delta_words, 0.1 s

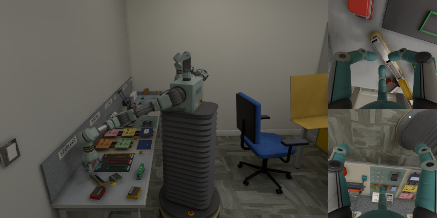R 139 486 2003, 0 100 0, -42 0 -91, 142, tips 0 -82 147, 71 41 147, -71 41 147. L -456 754 1062, -1 100 1, 73 0 69, 28, tips 0 22 132, 19 -11 133, -19 -11 132. Base. Camera 799, -1 33 94, 100 3 0

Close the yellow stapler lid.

R right 0 L right 44 up 23 near 35 tipaway 3 tipleft 3 open 6t500503500i503498500m497498500 B500500500
